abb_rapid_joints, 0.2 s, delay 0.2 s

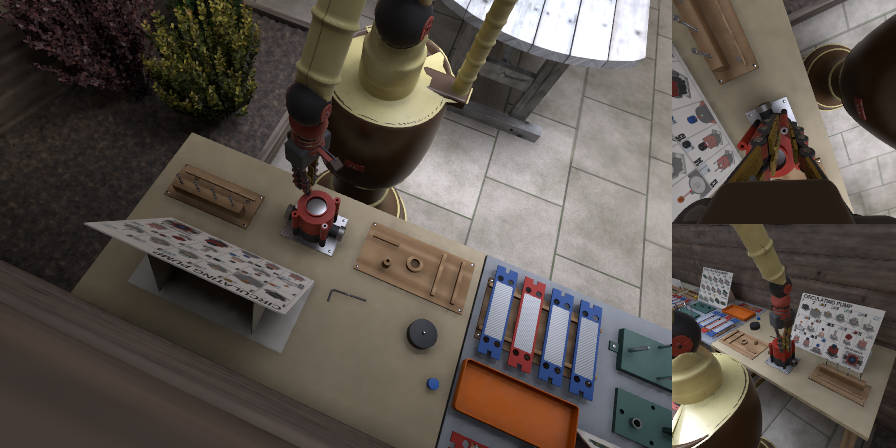R joints 12 -8 42 118 1 27 97, 384 -69 945, 0 1 -100, -94 34 0, 16. Torso joints 260. Base. Camera 827 124 1756, -41 -9 -91, -39 92 8
MoveAbsJ [11.6,-7.6,42.4,118.1,0.9,26.9,97.3], vmax, fine, tool0;
g_MoveTo 15.8;
Set_torso [259.8];
Set_base [0.0,0.0,0.0];

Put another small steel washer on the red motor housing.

MoveAbsJ [11.5,-8.4,41.5,118.3,0.3,28.4,97.4], vmax, fine, tool0;
g_MoveTo 16.2;
